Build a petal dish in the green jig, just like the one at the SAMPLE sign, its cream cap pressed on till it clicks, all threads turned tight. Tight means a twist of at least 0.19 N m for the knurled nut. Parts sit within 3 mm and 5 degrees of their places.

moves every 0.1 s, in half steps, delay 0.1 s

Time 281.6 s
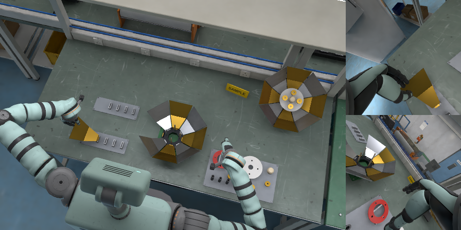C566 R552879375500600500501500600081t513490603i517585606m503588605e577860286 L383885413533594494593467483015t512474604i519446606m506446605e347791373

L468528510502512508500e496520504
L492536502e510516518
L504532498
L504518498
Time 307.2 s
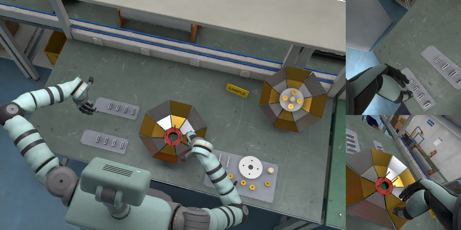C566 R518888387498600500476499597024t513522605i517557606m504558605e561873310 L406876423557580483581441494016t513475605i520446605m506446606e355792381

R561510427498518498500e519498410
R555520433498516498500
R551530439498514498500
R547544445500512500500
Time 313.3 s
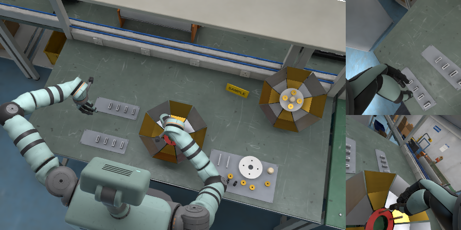C566 R488890411500600500465500594003t513530605i518543605m504549605e541870337 L406875423557580483581441494016t513475605i520446605m506446606e355792381

hold
hold
R502498498502500498500
R500500498502500496500
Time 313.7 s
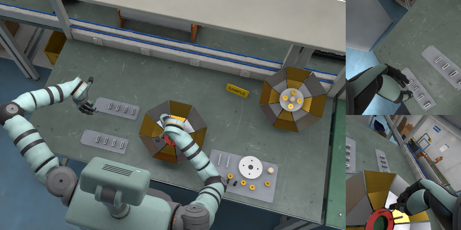C566 R488890412500600500465500594003t513531604i518544605m504550605e541871337 L406876424557580483581441494016t513475605i520446605m506446606e355792381

R498502496502500492500
R498502496504500488500
R498506498504500492500
R498510498502500496500
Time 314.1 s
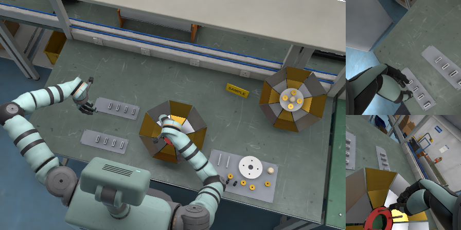C566 R487891412507600502465500594003t513531604i518544605m504550605e540871337 L406876423557580483581441494016t513475605i520446605m506446606e355792381

R502510498
R504508498
hold
R504506498
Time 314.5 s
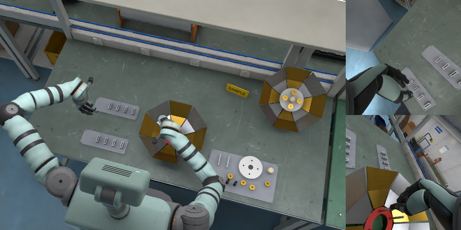C566 R487893412508600503465500594003t513531604i518544604m504550605e540871337 L406875423557580483581441494016t513475605i520446605m506446606e355792381

R504506498500500500500
hold
R504504498
R504500498
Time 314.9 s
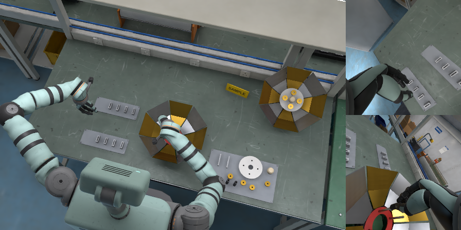C566 R487893412508600503465500594003t513531604i518544604m504550605e540871337 L406876423557580483581441494016t513475605i520446605m506446606e355792381

R504496498
R504490498
R502482498
R502482498
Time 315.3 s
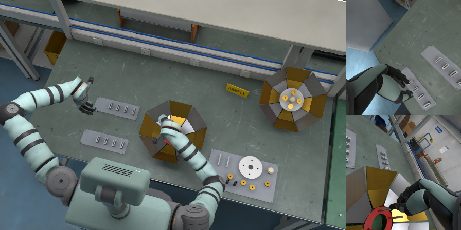C566 R487892412508600503465500594003t513531604i518544604m504550605e540871337 L406876424557580483581441494016t513475605i520446605m506446606e355792381

R500486496
hold
hold
hold
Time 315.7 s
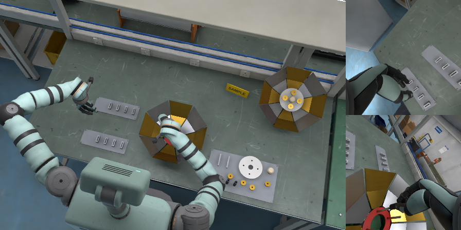C566 R487890412508600503465500594003t513531604i518544604m504550605e540870338 L406876423557580483581441494016t513475605i520446605m506446606e355792381

R502500498502500498500
R502502496
R502506494504500496500
R500510494506500494500
R500512496504500496500
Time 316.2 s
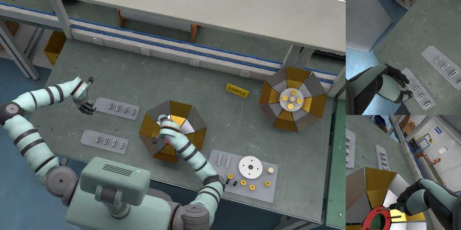C566 R487891411510599505465499594003t513531604i518544604m504550605e540871337 L406876424557580483581441494016t513475605i520446605m506446606e355792381

R502512496
R502508498
R502504498
hold
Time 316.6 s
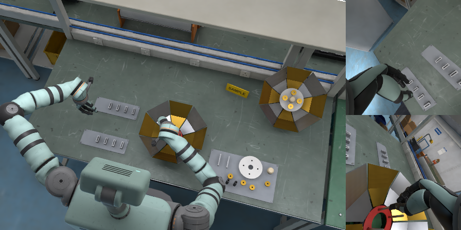C566 R487894411512599506465498594003t513531604i518544604m504550605e540872336 L406876423557580483581441494016t513475605i520446605m506446606e355792381

hold
hold
R502506498
R502516498
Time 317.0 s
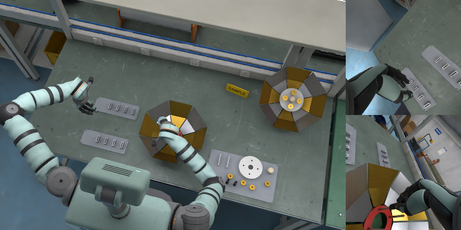C566 R487894411512599506465498594003t513531604i518544604m504550605e540872336 L406876424557580483581441494016t513475605i520446605m506446606e355792381

R502530498502500500500
R502544498
R500550496
R502550496
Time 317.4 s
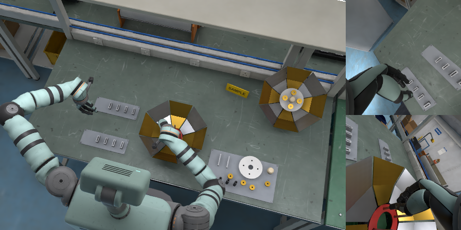C566 R487903411512599507465498594003t513531604i518544604m504550605e540873333 L406876424557580483581441494016t513475605i520446605m506446606e355792381

R502534498
R502516498
R500506498
hold
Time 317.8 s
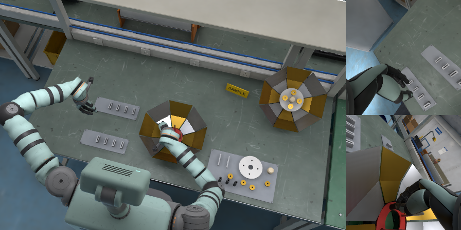C566 R487910411512599507465498594003t513531604i518544604m504550605e539875331 L406876424557580483581441494016t513475605i520446605m506446606e355792381

hold
hold
Rt500504499i500499500m500497499
Rt499500500i500499500m500499500
Rt500499500i500501500m500501500
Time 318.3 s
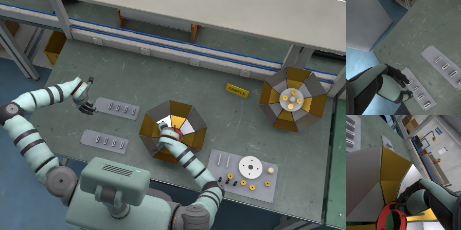C566 R487910411512599507465498594004t513531604i518544605m504551606e539875331 L406876424557580483581441494016t513475605i520446605m506446606e355792381

Rt500498500i500502500m500502500
Rt500498500i500503500m500503500
Rt500497500i500504500m500503500
Rt500495500i500508501m500505500
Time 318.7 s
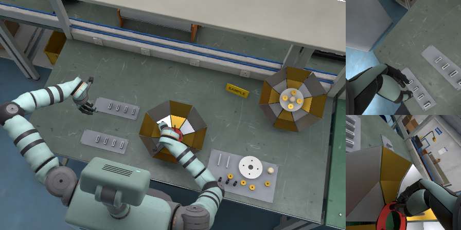C566 R487910411512599507465498594008t513529605i518546605m504553606e539875331 L406876424557580483581441494016t513475605i520446605m506446606e355792381

Ri500508501m500502500
hold
Rt500498500i500503500
hold
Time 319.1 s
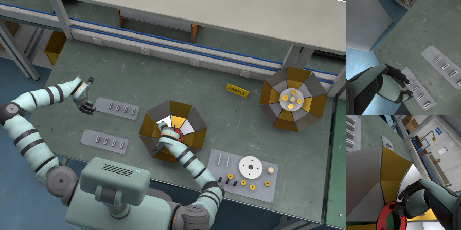C566 R487910411512599507465498594018t513524604i518554605m504556606e539875331 L406876424557580483581441494016t513475605i520446605m506446606e355792381

Ri500501500
R502492498
R502482498
R502466496
R502448496
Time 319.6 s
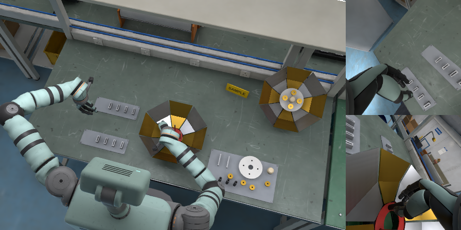C566 R487908411512599507465498594019t513524604i518555605m504556606e539875332 L406876424557580483581441494016t513475605i520446605m506446606e355792381

R502446498
R500460498
R500476498
R502488498
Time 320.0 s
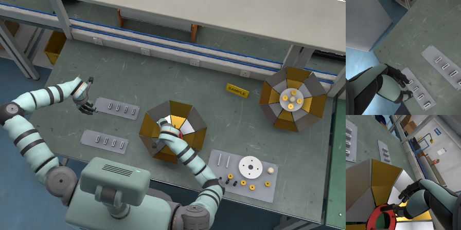C566 R487898411512599507465497594019t513524604i518555605m504556606e539873334 L406876424557580483581441494016t513475605i520446605m506446606e355792381

hold
hold
hold
R506478492t500497500i500503500m500502499
R516458484500502500500
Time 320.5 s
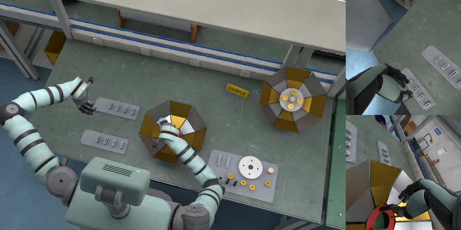C566 R487897411512599507465498594019t513524604i518555605m504556606e539873334 L406876424557580483581441494016t513475605i520446605m506446606e355792381

R538458467498506502500t500498500
R557466451498510504500m500501500
R571480439498512504500
R579492433496514504500
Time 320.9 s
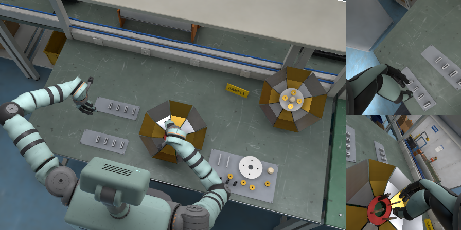C566 R497889403510599506470497595024t513521604i518558605m504558605e545874330 L406876424557580483581441494016t513475605i520446605m506446606e355792381

R583494431496516504500
R583496429496516506500
R583498429496514506500
R581498429496514504500
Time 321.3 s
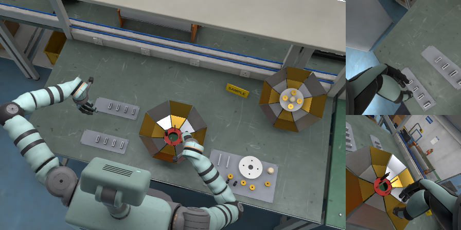C566 R514888388506600503481498598024t513521604i518558605m504558605e556875313 L406876423557580483581441494016t513475605i520446605m506446606e355792381

R579504431498514504500
R575512435498514504500
R569524439498512504500
R565534443498508502500
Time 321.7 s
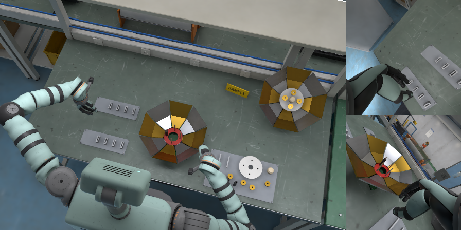C566 R531890373503600501492499600024t513521604i518558605m504558605e566872291 L406875423557580483581441494016t513475605i520446605m506446606e355792381

R561542449498508502500
R555548453498508502500e493488420
R551548455e487490428
R545544459500504500500e489486440
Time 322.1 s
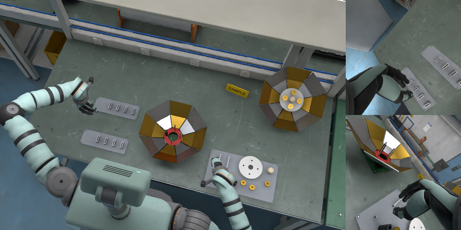C566 R544901362500600500497500600024t513521604i518558605m504558605e567868271 L406876423557580483581441494016t513475605i520446605m506446606e355792381

R532532470500504500500
R520518480500504500500
L500498498
R502500498500500500500
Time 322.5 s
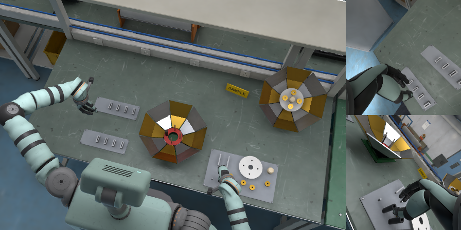C566 R551907356500600500500500600024t513521604i518558605m504558605e566865261 L406875423557580483581441494016t513475605i520446605m506446606e355792381

hold
hold
R498512498t500501500i500499500
R496528498m500499500
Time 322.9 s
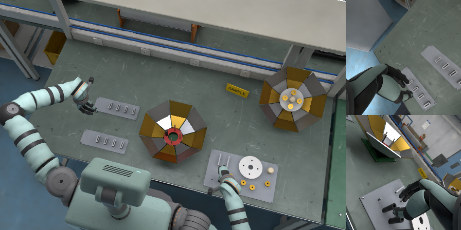C566 R551908357500600500499500600024t513521604i518558605m504558605e566865261 L407876423557580483581441494016t513475605i520446605m506446606e355792381

R496534498
R498532498
R500524498
R500516496
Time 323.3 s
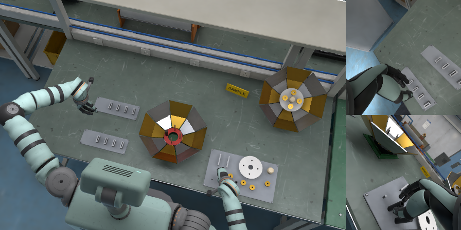C566 R551915357500600500499500600022t513522604i518557605m504557605e563868261 L406875423557580483581441494016t513475605i520446605m506446606e355792381

R500506498
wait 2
Rt500503500i500497500m500498500
Rt500505500i500495500m500496500
Ri500495500m500496500
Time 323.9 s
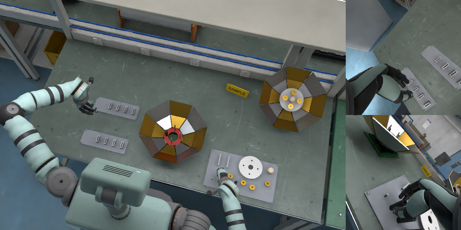C566 R551917356500600500499500600021t513522604i518556605m504556605e562868261 L406875423557580483581441494016t513475605i520446605m506446606e355792381

Rt500505500i500494500m500496500
Rt500504500i500494500m500496500
Rt500504500i500494500m500496500
Rt500505500i500494500m500495500
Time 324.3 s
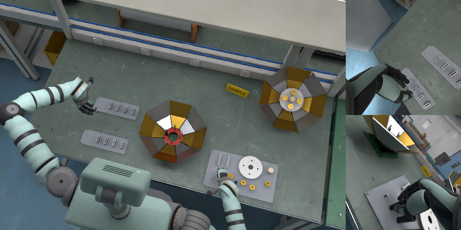C566 R551917356500600500499500600010t513528605i518550606m504552605e562868261 L406875423557580483581441494016t513475605i520446605m506446606e355792381

Rt500501500m499500500
Rt500505498i499497498m500499499
Rt501509496i499495497m500498498
Ri499497498
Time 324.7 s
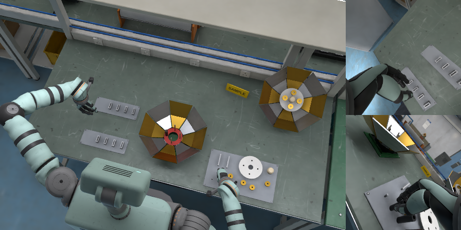C566 R551917356500600500499500600007t513529605i518545606m503550605e562868261 L406876423557580483581441494016t513475605i520446605m506446606e355792381

Rt500506498i500498499m500497499
Rt500504499
hold
Ri500498500
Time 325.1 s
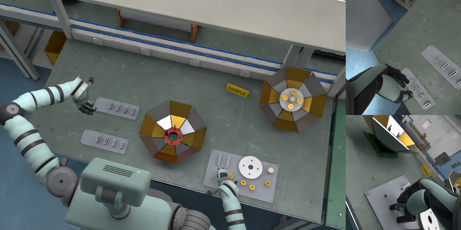C566 R551917357500600500499500600004t513531604i518545605m503550605e562868261 L407876423557580483581441494016t513475605i520446605m506446606e355792381

R500496498
R500490498
R500480498
R498464500t499505499i500498499m501496499
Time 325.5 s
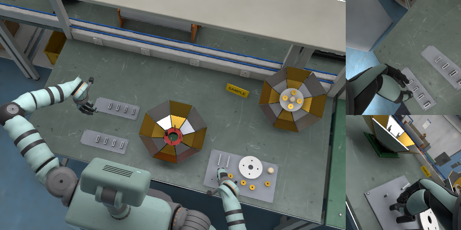C566 R551916356500600500499500600004t513530604i518545605m503550605e562868261 L406876423557580483581441494016t513475605i520446605m506446606e355792381

R492448506t499506499
R476434524500496500500
R461424545500492500500m500496498
R455420553500490500500t500507498m500495498
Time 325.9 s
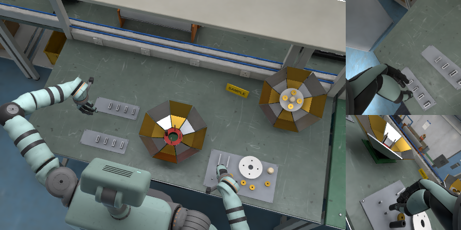C566 R548906359500600500498500600004t513530604i518544605m504550606e566866265 L406875423557580483581441494016t513475605i520446605m506446606e355792381

R453420553500490500500t500508497i500498499e523502594
R451430555500490500500e515504602
R445442559500490502500i499497499e507502608
R441460567500490502500m500494498e491504608
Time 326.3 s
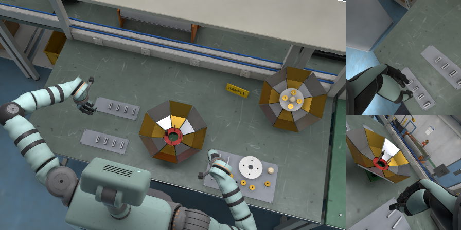C566 R538890372501600500491500600003t513531604i518544605m503550606e571867285 L407876423557580483581441494016t513475605i520446605m506446606e355792381

R437476573500488500500e477506606
R433488575500486500500e465510602
R431494577502486502500
R429496577502486502500
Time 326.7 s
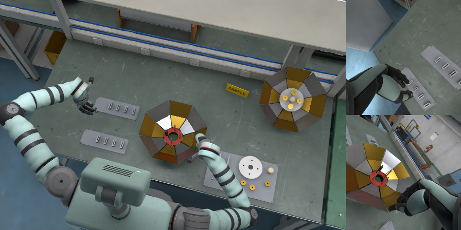C566 R524884388501600499482501598003t513531604i517544605m503550606e567868309 L406876423557580483581441494016t513475605i520446605m506446606e355792381

R431496577502486502500
R431498577502488502500
R433500575502488500500
R441506567502488500500i500498500m501494497
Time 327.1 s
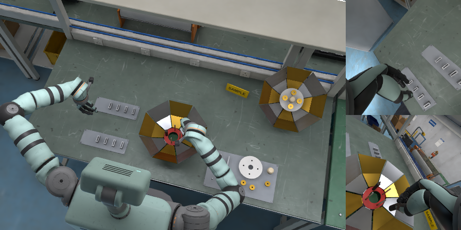C566 R508884406500600499472501596003t513531604i517544605m503550606e556867329 L406876423557580483581441494016t513475605i520446605m506446606e355792381

R453516551502490502500
R474526526
R496528506
R504518498
